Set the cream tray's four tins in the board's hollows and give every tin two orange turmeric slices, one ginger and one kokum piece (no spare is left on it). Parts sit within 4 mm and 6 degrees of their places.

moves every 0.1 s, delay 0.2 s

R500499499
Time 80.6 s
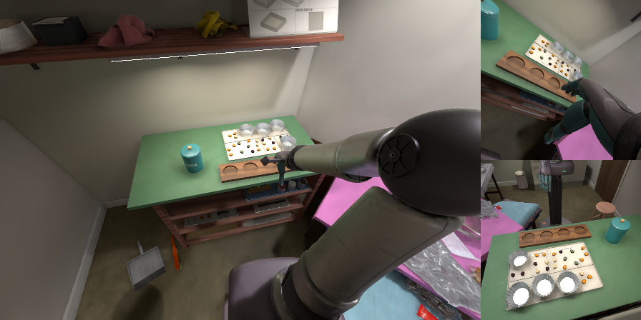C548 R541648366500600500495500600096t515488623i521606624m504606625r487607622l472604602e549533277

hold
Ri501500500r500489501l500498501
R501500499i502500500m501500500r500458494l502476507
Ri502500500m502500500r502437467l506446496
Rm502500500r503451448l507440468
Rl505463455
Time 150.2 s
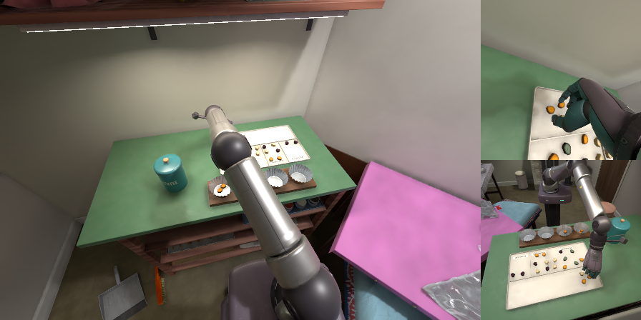C548 R476658436500600500521500598017t515524625i515569625m507543574r490541566l479539559e496579326

R502518504500491500500
R502522505500490500500
R502520504501492500500
R502517501t500502500i500499500
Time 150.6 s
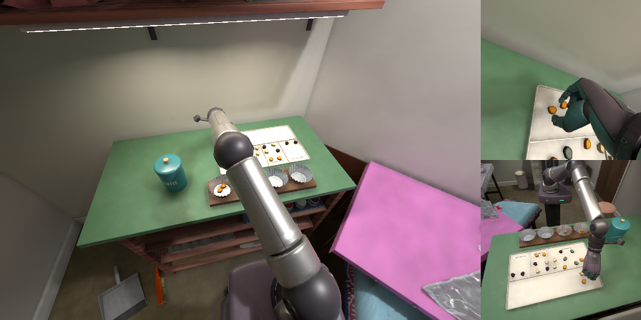C548 R476662437500600499514501599017t515524625i515569625m507543574r490541566l479539559e497580328

R502513500t500506500i500495500
R501509499
Rt500505500i500495500
Rt500505500i500495500
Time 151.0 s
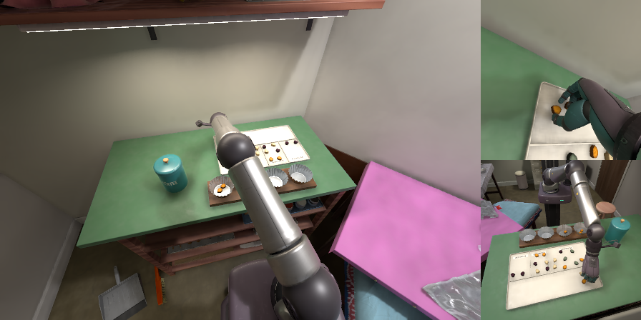C548 R477668438501600500509500600014t515526625i515568625m507543574r490541566l479539559e499583330

Rt500505500i500495500
Rt500502499i500498499
R501501499t501506498i501494498m500500498r500500498l500500499
Ri501495498m500500497r500500497l500500497
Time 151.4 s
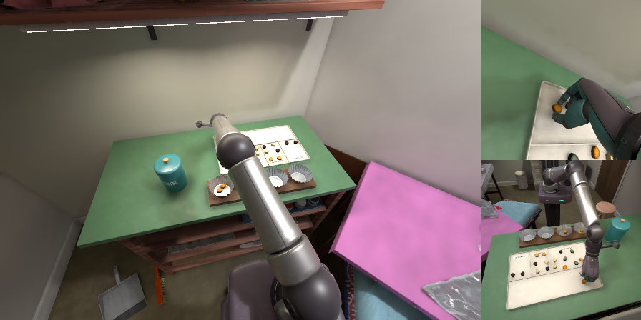C548 R476669438500600500508500600008t515530625i515563626m507543574r490541566l479539559e498583330

R501498499t501507498i501495499m500500497
R501487499m500500497r500500497l500500497
R501474498m500500497r499500497
R503459494500498500500m500500497l500501498
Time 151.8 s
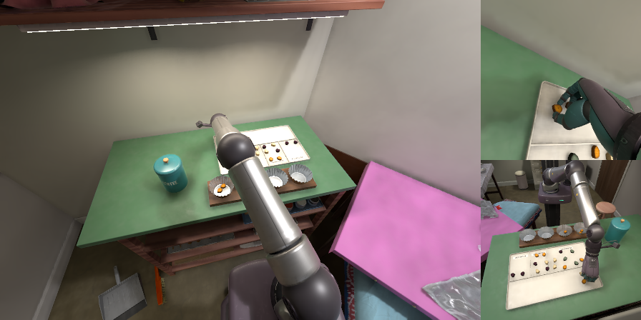C548 R476669438500600500508500600006t515531624i516562625m507543571r491540563l479539557e499583330

R507451487500495500500m500500497r500501498l500501498
R515450473500488500500
R523454458500482500500
R528462444500477500500
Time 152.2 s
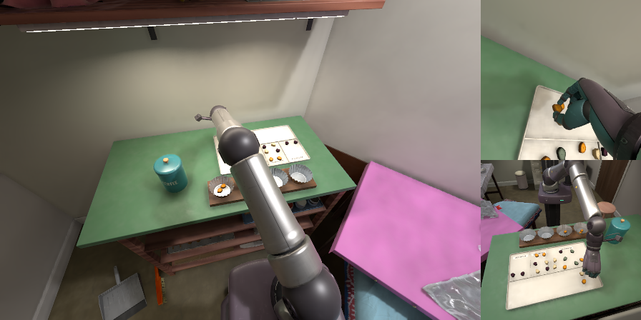C548 R478657435500600500505500600006t515532624i516562625m507544567r490541560l478540554e500577327

R532469435500473500500
R533477430499471500500
R535482428499470500500
R535488427500470500500
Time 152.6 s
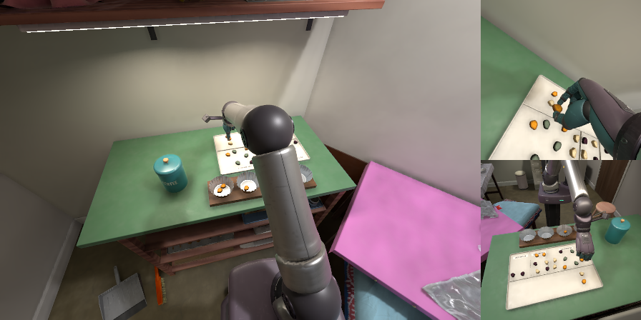C548 R485646421500600500484500599006t515532624i516562625m507544566r490541560l478540554e514556317

R536494426500470500500
R536501426500470500500
R536507427499471500500
R535514430499472501500
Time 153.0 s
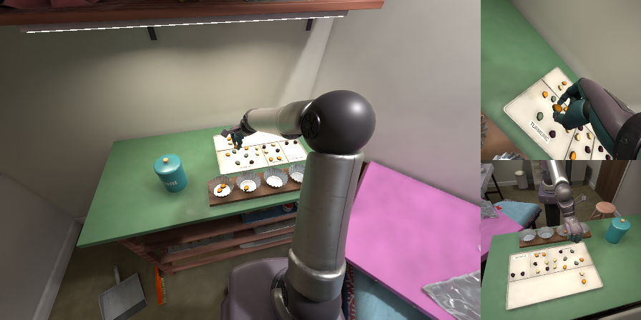C548 R498641395501600500449500586006t515532624i516562625m507544566r490541560l478540554e538542305

R532521435499474501500
R526528448499479501500
R518533463500485501500
R510535479
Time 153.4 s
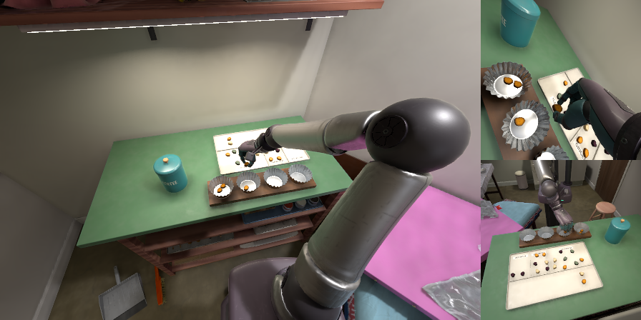C548 R509647374501600500426501567006t515532624i516562625m507544566r490541560l478540554e558540295

R505534490
R502530496
R501526498
R500522499
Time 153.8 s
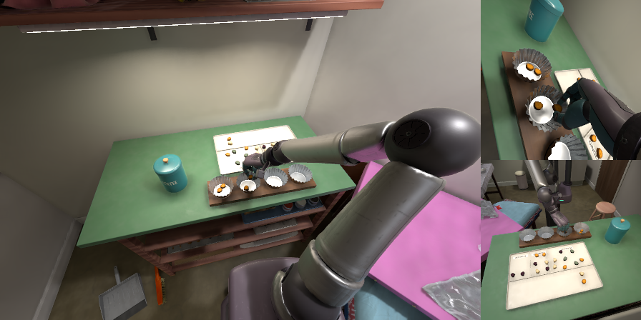C548 R512656367500600501420500559006t515532624i516562625m507544566r490541560l478540554e569545297

R500517499
R500512499
R501508499t500503500i500496499r500500499
Rt500501500i500499500r500500499
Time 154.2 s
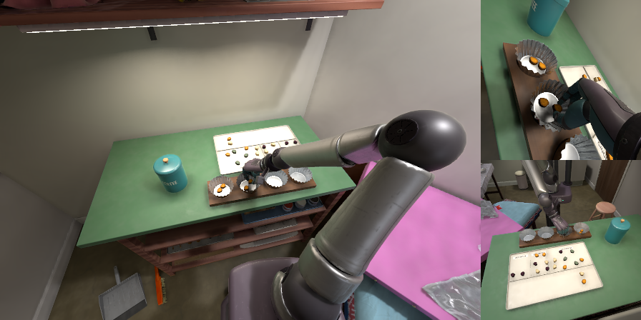C548 R512665367500600500420500559006t515532624i516562625m507544566r490541560l478540554e572549303

Rt500499500i500501500r500500501
R500500499t500497500i500503500r500500501
Ri500503500
hold
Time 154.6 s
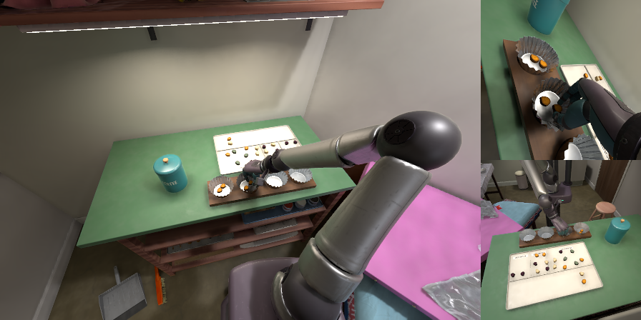C548 R512666367500600500420500559008t515530624i516563626m507544566r490541560l478540554e573551304

hold
Ri500501500
hold
Ri500501500
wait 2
R500488499
R500475499t500497500i500503500m500500501l500500501
R500462501500501500500t500496500m500501503r500500502l500499502
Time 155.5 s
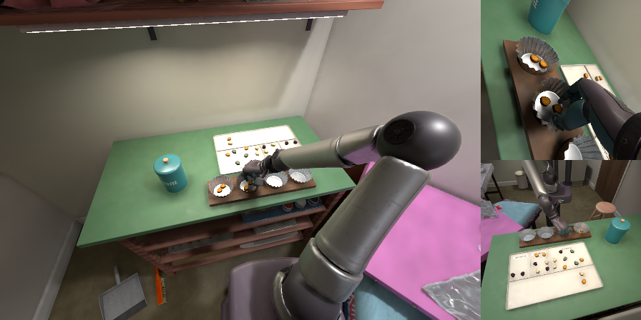C548 R512666367500600500420500559011t515528624i516566625m507543566r490541560l478540554e573551304

R499455505500504500500m500500506r500499504l501498503
R496454517500511500500m500500506r500499504l501498503
R492457529500519500500i499501500m500500502
R488465540499527500500m499500502r500500502l500500502
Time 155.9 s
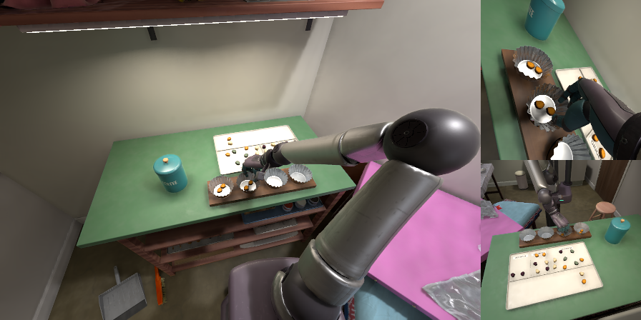C548 R512657367500600500420500560016t515525624i516569625m507544570r490541562l479539556e569545297

R485472546500531500500
R483477549500534500500e440493508
R482480550501536500500m500500501l500501501e439498511
R480484550501537500500e437504514
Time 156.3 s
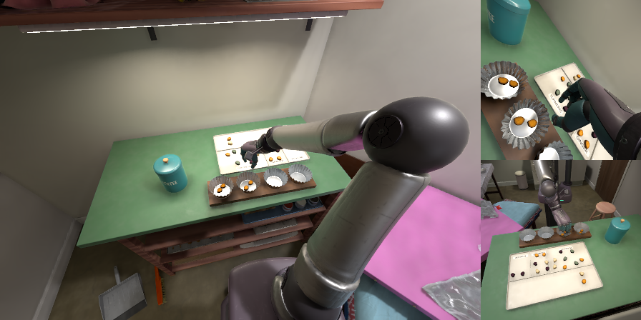C548 R509645378500600499438501579017t515525624i515570625m506543574r491540565l479538559e554539295

R477488549502537500500e433509516
R474494546502537500500
R471499542502537499500
R466508536501537499500
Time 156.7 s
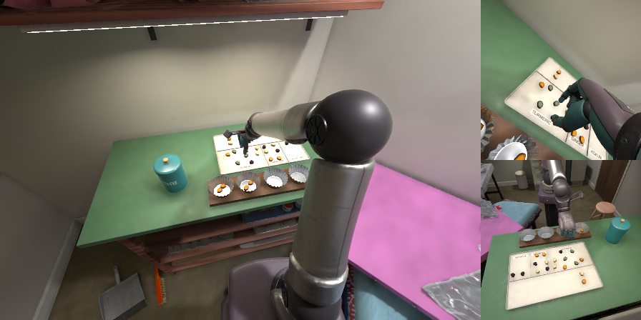C548 R503640394500600498474502596017t515524624i515570625m506543574r491540566l479539559e534539299

R462517530501535499500
R464530521501530499500
R470540513501523499500
R480543507501515499500
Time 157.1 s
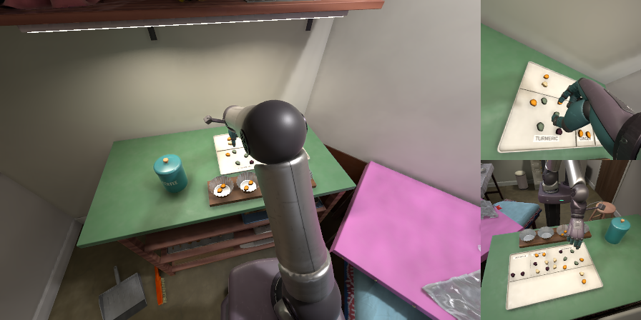C548 R494641406499600499509502600017t515524624i515570625m506543574r491540566l479539560e511547304

R489539503
R496527500501504500500
hold
hold
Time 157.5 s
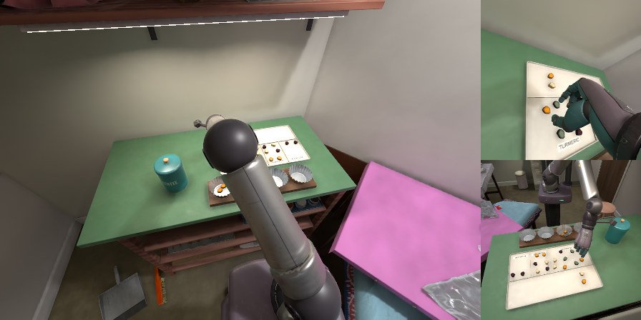C548 R484655411500600499534501594017t515524624i515570625m506543574r491540566l479539560e496559309

hold
hold
hold
hold
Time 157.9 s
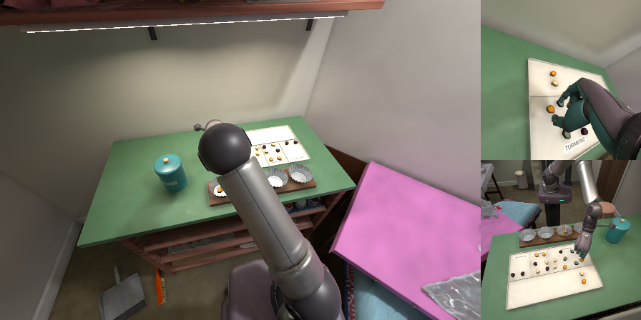C548 R484658411500600500536500593017t515524624i515570625m506543574r491540566l479539560e494561310

hold
R502499500
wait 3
R502507501
R503514503
R503520504
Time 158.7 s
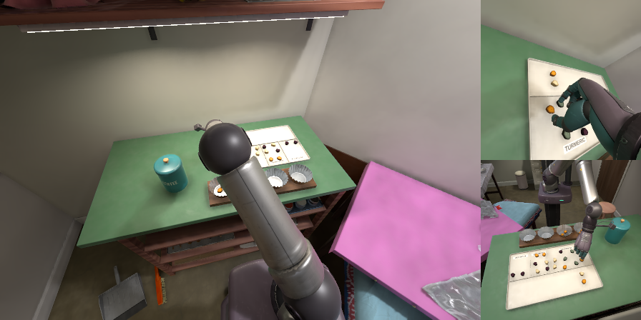C548 R484658411500600500536500593017t515524624i515570625m506543574r491540566l479539560e494561310

R503521504
R502519502
R502516500t500505500i500495500
R501511500
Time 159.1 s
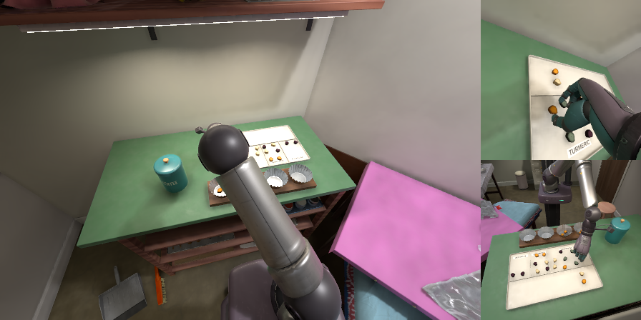C548 R484663412500600500536500593017t515524624i515570625m506543574r491540566l479539560e493564312

R501508499t500505500i500494500
Rt500504500i500494500
Rt500504500i500494500
Rt500499500
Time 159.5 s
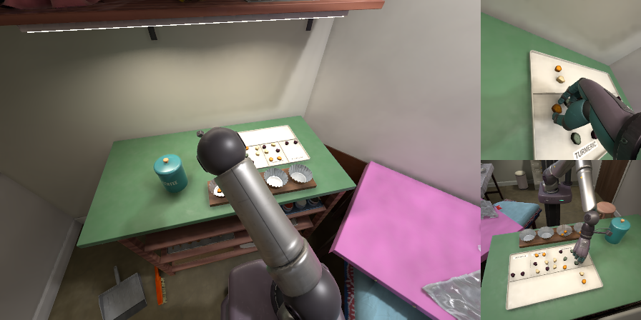C548 R485669413500600500536500593010t515529624i515565626m506543574r491540566l479539560e492567314

Rt500503499i501494498m500500499l500500499
Rt500506498i501493497m500500497r499500497l500500497
Rt501508498i501493498
R501493498m500500497r500500497l501500497
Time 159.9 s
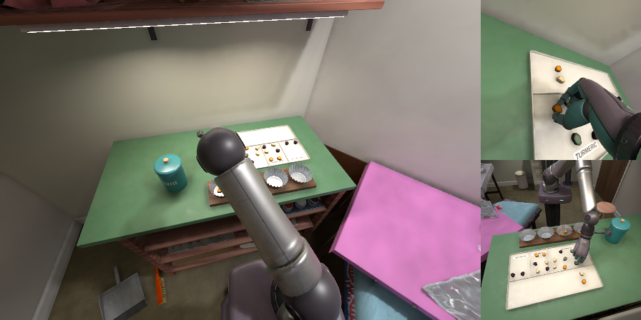C548 R485669413500600500536500593008t515530625i515563626m506543574r491540566l479539559e492567314

R501481499m500500497r500500497
R502466499500499500500m500500497l501501498
R504453497500497500500
R510444493500492500500m500500497r500501498l500501499
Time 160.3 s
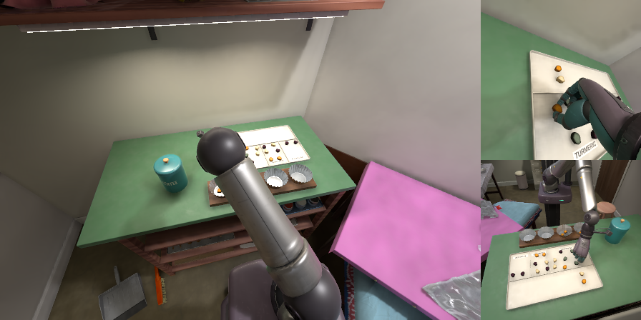C548 R485667412500600500536500593006t515531624i515562626m506544570r490540562l479539556e492566313

R518437487500484500500
R527434481500476500500
R536433475500470500500
R542436470500467500500
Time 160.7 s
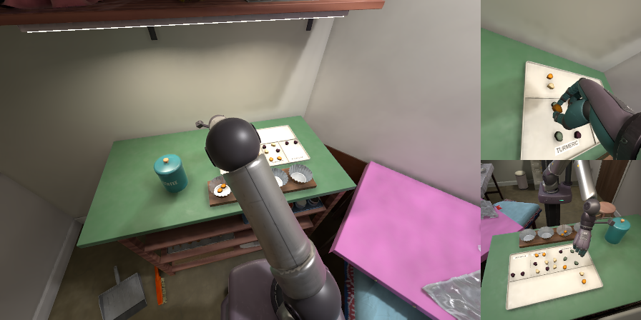C548 R486654411500600500531500595006t515531624i515561626m506544567r490541560l479540554e500555308

R546441467500465500500
R550450464500466500500
R554462460501467500500
R558479457500467500500
